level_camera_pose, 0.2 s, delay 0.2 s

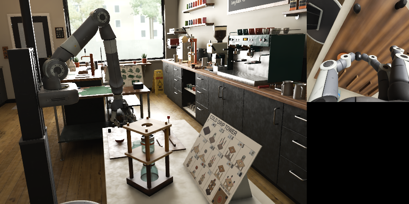R -235 549 1613, 3 100 3, 71 -5 70, 15, tips 0 -19 175, 30 99 175, 0 20 177, -30 102 174. Base. Camera 1427, -1 25 97, 100 4 0
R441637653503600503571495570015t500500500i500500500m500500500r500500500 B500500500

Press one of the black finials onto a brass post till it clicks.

R448626632503600503571496570000t500527487i500499500m500458477r500506496
